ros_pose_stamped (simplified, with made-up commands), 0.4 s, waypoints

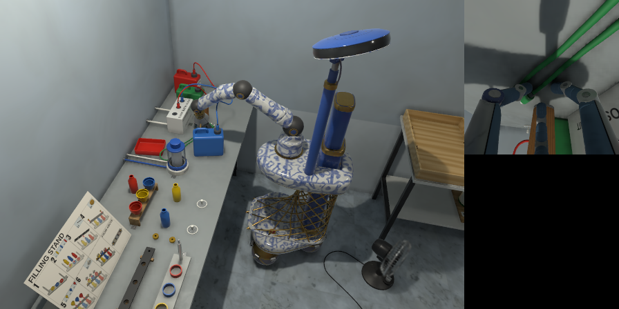R 594 -150 21, -1 -42 -91, 94 -31 14, 36, tips 0 -26 146, 22 13 146, -23 13 146. Base. Camera 108 1546 1415, 13 -72 -68, -98 -20 3
pose: {position: {x: 0.5936, y: -0.1502, z: 0.0215}, orientation: {x: 0.800, y: 0.559, z: -0.128, w: 0.175}}
gripper: {position: 0.0357}
thumb: {thumb_x: 0.0000, thumb_y: -0.0261, thumb_z: 0.1463}
index: {index_x: 0.0221, index_y: 0.0130, index_z: 0.1463}
middle: {middle_x: -0.0225, middle_y: 0.0126, middle_z: 0.1464}
base: {forward: 0.0000, left: 0.0000, turn_left: 0.000}

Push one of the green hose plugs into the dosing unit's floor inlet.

pose: {position: {x: 0.5786, y: -0.1619, z: 0.0212}, orientation: {x: 0.799, y: 0.560, z: -0.132, w: 0.174}}
gripper: {position: 0.0363}
thumb: {thumb_x: 0.0000, thumb_y: -0.0256, thumb_z: 0.1464}
index: {index_x: 0.0227, index_y: 0.0128, index_z: 0.1465}
middle: {middle_x: -0.0226, middle_y: 0.0127, middle_z: 0.1464}
base: {forward: 0.0001, left: 0.0000, turn_left: 0.000}
